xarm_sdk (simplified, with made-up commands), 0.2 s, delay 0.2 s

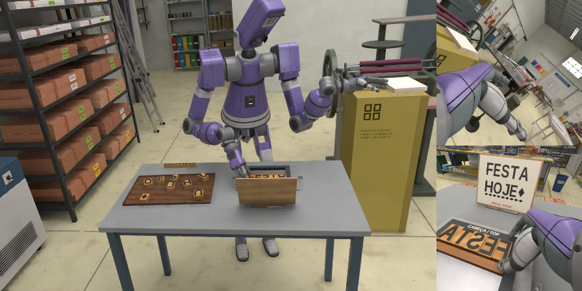R 400 -93 41, 11 47 -88, 97 -23 0, 35, tips 14 12 125, 15 81 125, 7 44 70, -10 41 63. L 389 509 387, 71 69 -14, 69 -72 -6, 96, tips 15 12 123, 21 -106 124, 4 -106 125, -13 -107 122. Base. Camera 1723 -324 820, -91 7 -42, 12 99 -9
right.set_servo_cartesian([400.4, -92.5, 41.3, -179.9, -28.8, 76.7])
right.set_gripper_position(314)
right.move_thumb(14.5, 11.9, 124.5)
right.move_index(14.6, 80.6, 125.3)
right.move_middle(6.5, 44.2, 70.1)
right.move_ring(-9.8, 40.8, 62.6)
left.set_servo_cartesian([389.4, 509.3, 386.9, -156.7, -81.4, 20.8])
left.set_gripper_position(850)
left.move_thumb(15.0, 12.0, 123.1)
left.move_index(21.1, -105.6, 124.2)
left.move_middle(4.0, -106.2, 125.3)
left.move_ring(-12.6, -106.9, 121.5)
base.move(0.0, 0.0, 0.0)

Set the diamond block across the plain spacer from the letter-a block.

right.set_servo_cartesian([402.1, -109.4, 79.1, -179.8, -26.7, 76.6])
right.set_gripper_position(312)
right.move_thumb(14.4, 12.2, 124.6)
right.move_index(14.6, 80.8, 125.3)
right.move_middle(6.5, 43.3, 73.5)
right.move_ring(-9.9, 39.9, 65.8)
left.set_servo_cartesian([389.4, 509.3, 387.0, -156.7, -81.4, 20.8])
base.move(0.0, 0.1, 0.0)
